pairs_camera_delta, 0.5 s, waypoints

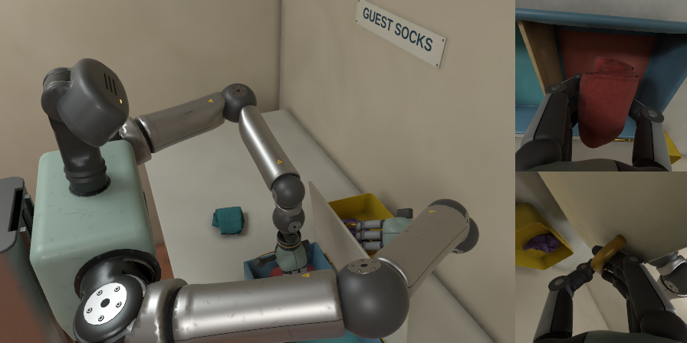R 248 156 1007, -55 17 82, -83 -20 -51, 2, tips 0 -12 145, 23 -3 144, 0 7 146, -23 6 146. L 87 295 1161, 6 80 60, -33 -55 77, 22, tips 0 26 145, 23 -14 147, 0 -14 147, -23 -13 147. Base. Camera 1017, -1 -81 -58

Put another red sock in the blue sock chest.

R: position x=+0 y=-2 z=-3 rotation rx=-0.1 ry=+0.2 rz=-0.3 grip=-2 thumb thumb_x=+0 thumb_y=+14 thumb_z=-7 index index_x=+0 index_y=+0 index_z=+0 middle middle_x=+0 middle_y=-4 middle_z=-2 ring ring_x=+0 ring_y=+0 ring_z=+1 | L: position x=+4 y=+52 z=+39 rotation rx=-0.2 ry=+0.2 rz=-0.2 grip=-3 thumb thumb_x=+0 thumb_y=-2 thumb_z=+0 index index_x=+0 index_y=+0 index_z=+0 middle middle_x=+0 middle_y=+2 middle_z=+0 ring ring_x=+0 ring_y=+1 ring_z=-1 | base forward=+0 left=+0 turn_left=+0.0
